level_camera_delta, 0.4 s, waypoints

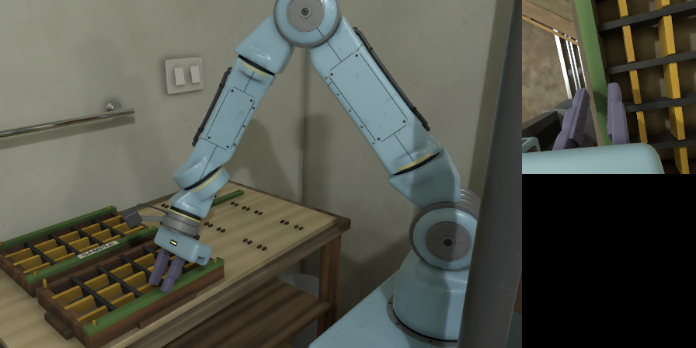R -183 430 681, -38 82 -42, -74 0 67, 24. Base. Camera 500, 0 33 94, 100 1 0

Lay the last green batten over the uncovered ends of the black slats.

R504468566499500501507 B500500500
